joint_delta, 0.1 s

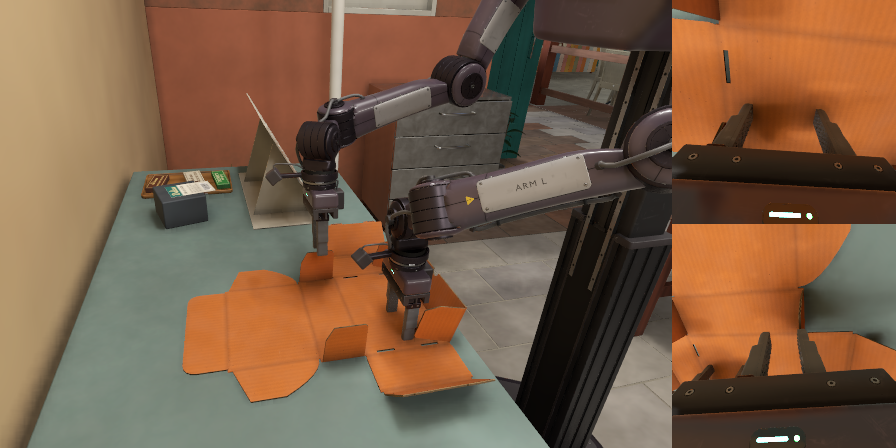R joints 21 -1 -10 58 -40 -74 50, 516 -92 878, 0 13 -99, -1 -99 -13, 30. L joints 20 12 -50 60 -45 -57 86, 399 60 795, 0 0 -100, -1 -100 0, 70. Torso joints 945. Base. Camera 694 659 1314, -24 -86 -45, -97 25 4

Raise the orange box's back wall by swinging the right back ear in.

R532519440463545495501508 L503496489479517514489501 T499
